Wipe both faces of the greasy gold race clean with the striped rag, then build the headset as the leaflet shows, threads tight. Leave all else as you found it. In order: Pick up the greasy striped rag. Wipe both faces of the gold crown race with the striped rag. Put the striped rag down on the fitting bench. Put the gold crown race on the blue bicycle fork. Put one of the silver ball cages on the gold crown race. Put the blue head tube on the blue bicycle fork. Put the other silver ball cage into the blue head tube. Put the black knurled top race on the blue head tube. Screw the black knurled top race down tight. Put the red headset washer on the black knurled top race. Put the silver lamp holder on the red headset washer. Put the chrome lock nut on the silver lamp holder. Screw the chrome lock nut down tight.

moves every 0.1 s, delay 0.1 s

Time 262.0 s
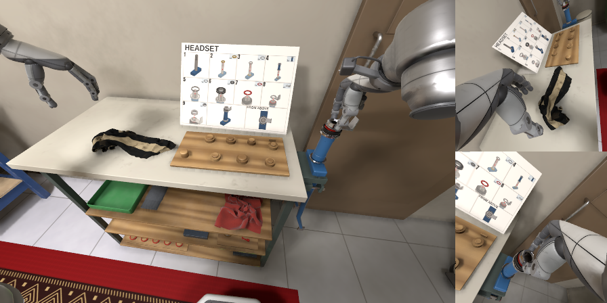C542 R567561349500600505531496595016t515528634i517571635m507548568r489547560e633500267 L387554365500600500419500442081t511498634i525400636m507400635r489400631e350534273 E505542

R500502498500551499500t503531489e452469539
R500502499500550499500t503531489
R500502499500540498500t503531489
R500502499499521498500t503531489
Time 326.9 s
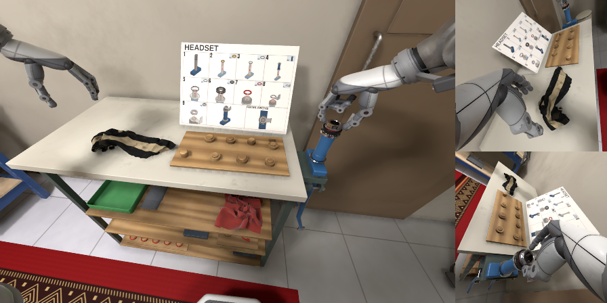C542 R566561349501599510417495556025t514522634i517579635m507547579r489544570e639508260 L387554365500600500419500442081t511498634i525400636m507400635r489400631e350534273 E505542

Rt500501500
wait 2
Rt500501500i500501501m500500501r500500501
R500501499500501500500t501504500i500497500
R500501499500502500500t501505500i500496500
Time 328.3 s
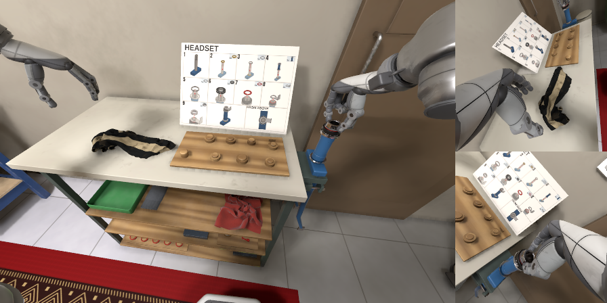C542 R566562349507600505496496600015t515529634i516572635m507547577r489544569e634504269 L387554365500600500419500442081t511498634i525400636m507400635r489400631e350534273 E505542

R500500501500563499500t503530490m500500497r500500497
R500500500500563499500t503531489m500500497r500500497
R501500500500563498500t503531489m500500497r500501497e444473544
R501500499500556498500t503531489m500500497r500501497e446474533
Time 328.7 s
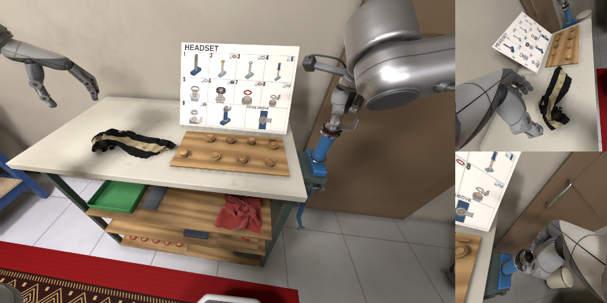C542 R566561349508600497574496567015t515528634i516572635m507547573r489544565e615493287 L387554365500600500419500442081t511498634i525400636m507400635r489400631e350534273 E505542

R500500499500534498500t503531489m500500497r500501497
R500500498499513498500t503532489m500500497r500501497
R502500498500498501500t503531489m500501497
Rt503532489r500501499
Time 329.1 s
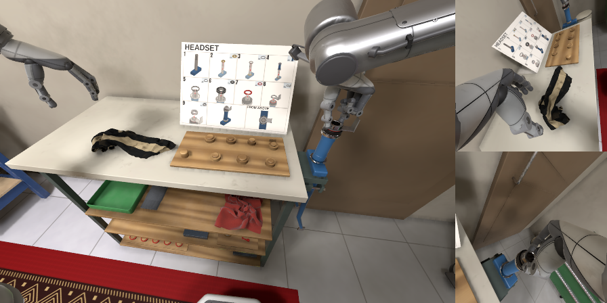C542 R566561349508600494594495534016t515528634i517572636m507547569r489545561e607489291 L387554365500600500419500442081t511498634i525400636m507400635r489400631e350534272 E505542

Rt503532489m500501499
Rt503532488
Rt503532489
Rt502523493i503479493
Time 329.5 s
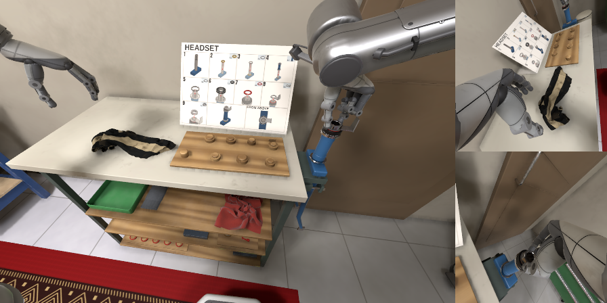C542 R566561349507600495593496537016t515528634i517572636m507548568r489546560e608489290 L387554365500600500419500442081t511498634i525400636m507400635r489400631e350534272 E505542

R501500497500500499500t501507499i501494499
R502500496499494498500t500499500i500501500
R502500496499474499500
R502501496499453500500t500499500i499501500
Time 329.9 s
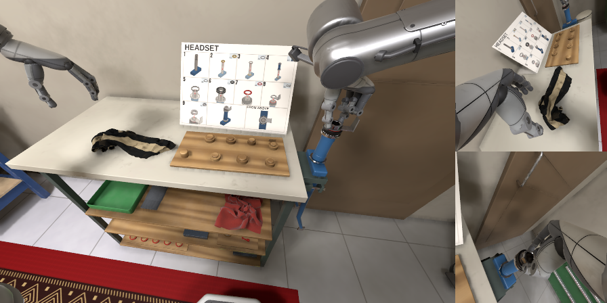C542 R567561348509599495586495550019t515526634i517574636m507548568r489546560e611490288 L387555365500600500419500442081t511498634i525400636m507400635r489400631e350534272 E505542

R502501496500442501500e550523462
R501501497501439501500t499497500i500503500e550527455
R500501498501439501500t499494499i500506499m500499504r500499503
R500501497501439501500t499496499i500506499m500499506r500498506
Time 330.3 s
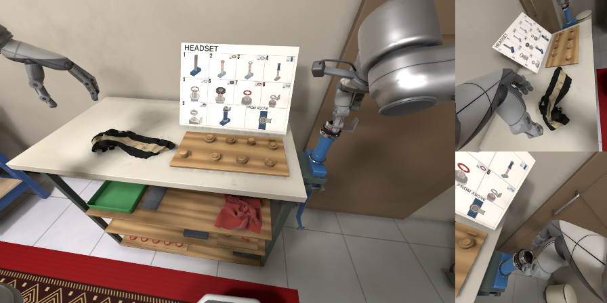C542 R566561348510599501532496595022t514524634i516577636m507548568r489546561e626497277 L387554365500600500419500442081t511498634i525400636m507400635r489400631e350534272 E505542

R502500497500441501500t500498500i500503500m499500507r500497507
R503500498501443501500t500501500i500499500m499500507r500499506e519516467
R502500499501448502500m500500506r500500505
R501500500501451502500
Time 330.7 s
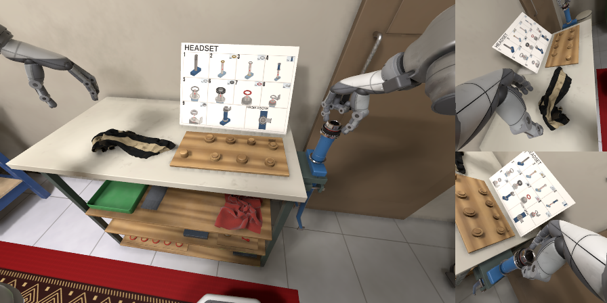C542 R567562348507599508453497588026t514521634i516580635m506547577r489543568e639507261 L387554365500600500419500442081t511498634i525400636m507400635r489400631e350534273 E505542

R501499500501456502500m500500502r500500502
R500499500501465501500m500500501e500507511
R502499502501476501500
R503499505501487501500
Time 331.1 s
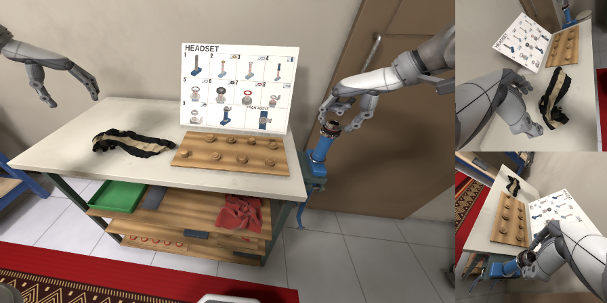C542 R566562347500600509413495549027t514520634i517579635m507547580r489544571e640510262 L387554365500600500419500442081t511498634i525400636m507400635r489400631e350534274 E505542

Rt501504500
hold
hold
R504499509501501499500i500498500
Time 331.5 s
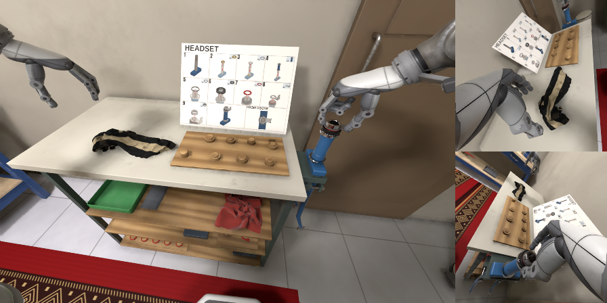C542 R566561347499600509412495547028t513520634i516579635m507547580r489544571e640511262 L387554365500600500419500442081t511498634i525400636m507400635r489400631e350535274 E505542

R505498513501503499500t501506500i500496500
R503498511502504499500
R502499506502506499500t501502500i500496500
R502499505502514499500i500496500
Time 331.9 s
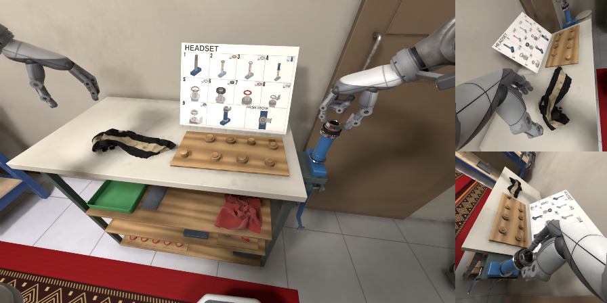C542 R567561350500600509416496554026t513519635i517576635m507547580r489544571e640510263 L387554365500600500419500442081t511498634i525400636m507400635r489400631e350534274 E505542

R501499504502524499500i500496500
R500499502502530500500i500496500
R500500500501532500500i500496500
R500500498501533500500i499496500
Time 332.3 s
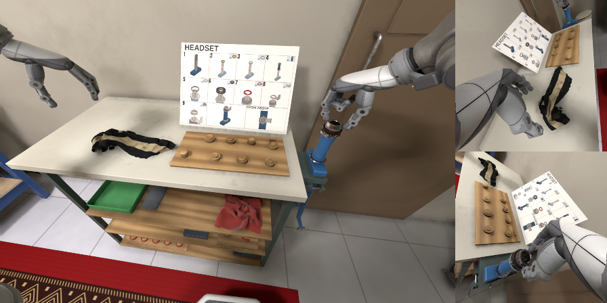C542 R567561350504600508443496582022t514521634i517571635m507547580r489544571e640509260 L387554365500600500419500442081t511498634i525400636m507400635r489400631e350534273 E505542

R499500499501533500500i500496500e493492511
R499501499501533500500i500495500
R499501499501533500500i501495500
R499501500500534500500t501504500i500499500
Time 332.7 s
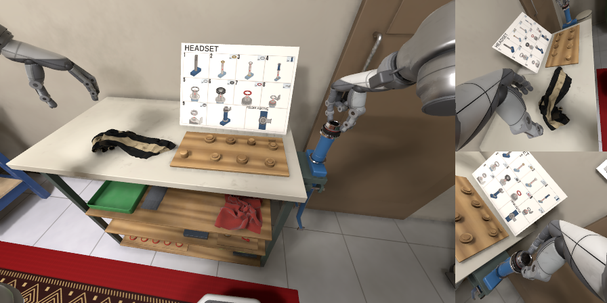C542 R567561350508599506487495599021t513520634i517567636m507547580r489544571e637507266 L387554365500600500419500442081t511498634i525400636m507400635r489400631e350534273 E505542

R499501500500534500500t502516497i502489496m500500499r500500499
R500501500500533499500t503528493i504478491m500500496r500500497e476482528
R500501499500533499500t504536489i505471487
R499500500500534499500t504535489m500500497r500500497
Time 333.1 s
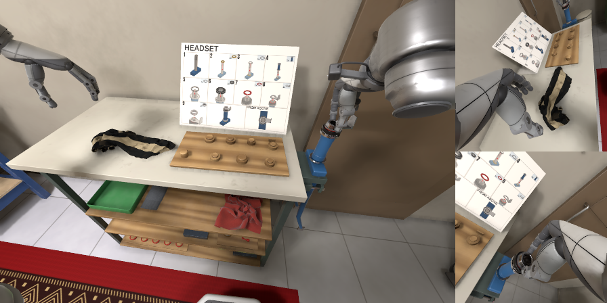C542 R567561350510599503527495596019t514521634i518565635m507547577r489544569e631503273 L387554365500600500419500442081t511498634i525400636m507400635r489400631e350534273 E505542

R499500500500532500500t504535489m500500497r500500497
R498500500500521500500t504534490m500500497r500500497
Rt504535490m500500497r500500497
Rt504535490m500500497r500501497
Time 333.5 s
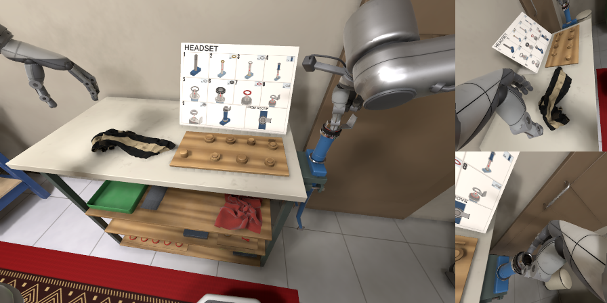C542 R567561350510599500559494581019t514521634i518565635m507547574r489544566e623497282 L387554365500600500419500442081t511498634i525400636m507400635r489400631e350534273 E505542

R498500500499501500500t504535489m500500497r500501497
Rt505535489i504473487m500500497r500501497
Rt505535489m500500497
Rt503527493i503479491r500501499
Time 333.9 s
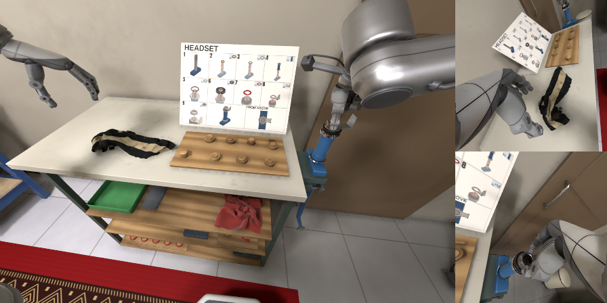C542 R567561350511599499559495581019t514521634i517566635m507547570r489545562e622497282 L387554365500600500419500442081t511498634i525400636m507400635r489400631e350534273 E505542

R498500499t501509499i502492498m500500501r500500501
R497501497500498500500t500499500i501500500
R496501496500483500500i501500500
R496501495500465501500t500499500i501499500e526514473
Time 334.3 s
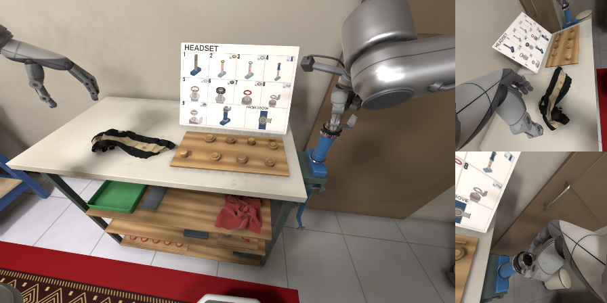C542 R566561350511599500552494585022t514520634i517569636m507547570r489545562e624498281 L387555365500600500419500442081t511498634i525400636m507400635r489400631e350534272 E505542

R499501494499455501500t500498500i501499500e533519463
R501502495499452501500t499496500i500500499e532521461
R501502497500452501500t499495500i500505499m500500503r500499503
R500501497500455501500t500498499i500508498m500499506r500499506
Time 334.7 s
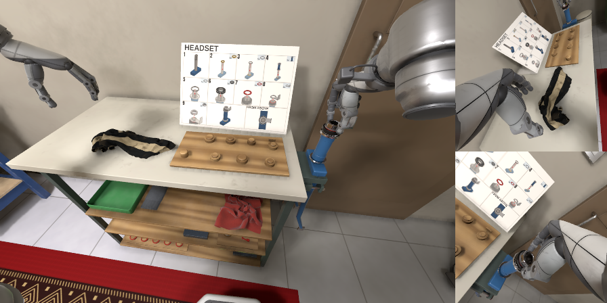C542 R566561349509599505490495599027t513517634i518573636m507547571r489545563e636506267 L387554365500600500419500442081t511498634i525400636m507400635r489400631e350534272 E505542

R501500498501471501500t500502500i499509499m500500507r500499506
R501500499501488501500t501504500i499504500m500500506r500499505
Rt501505500r500500503
Rm499500502r500500502
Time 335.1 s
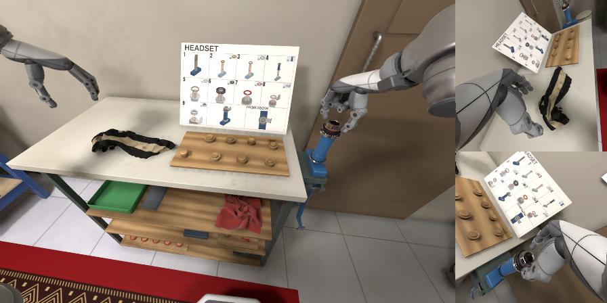C542 R566561349507599509465495594029t513519634i517581635m507547578r489543569e639508262 L387554365500600500419500442081t511498634i525400636m507400635r489400631e350534273 E505542

hold
Rm500500501r500500501
R501502499
hold
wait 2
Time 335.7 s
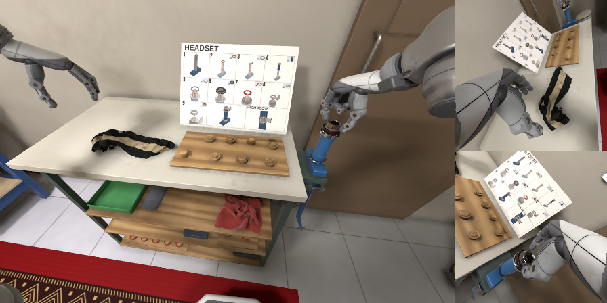C542 R566561349507599508465495594026t514522634i517580635m507547580r489544571e639509262 L387554365500600500419500442081t511498634i525400636m507400635r489400631e350534273 E505542

R501501498t500503500i499497500
R501501497500501500500t501504500i500496500
R501500498500502500500i500496500
R501500499500505500500t501504500i500496500
R501501499500517500500i500496500
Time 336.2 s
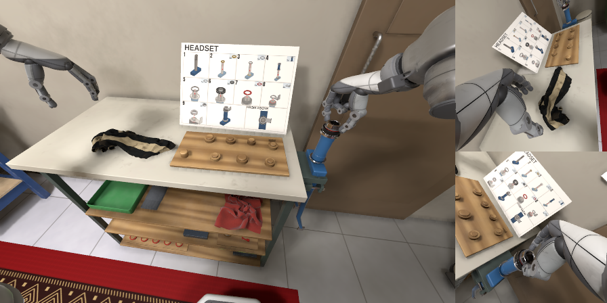C542 R566561348507599508467495594020t514525634i517576635m507547580r489544571e639509262 L387554365500600500419500442081t511498634i525400636m507400635r489400631e350534273 E505542

R500501499500529500500t501503500i500496500
R499501500500536500500t501503500i499500500e482484526
R500500500500537500500t501510498i501489497m500500499r500500499
R500500499500537499500t502522494i503478493m500500497r500500497
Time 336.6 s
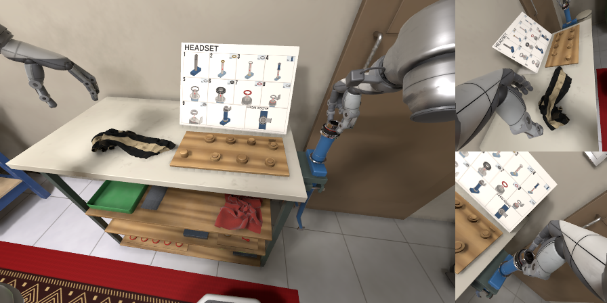C542 R566561348509600504507495600019t515526634i516576636m507547580r489544571e635505268 L387554365500600500419500442081t511498634i525400636m507400635r489400631e350534273 E505542

R500500500500537499500t503531489i505469489m500500496
R500501500500537499500t502529490i504471490r500500497e468479531
R500500499500537499500t503530490m500500497r500500497
R500500499500538499500t503530489m500500497r500500497
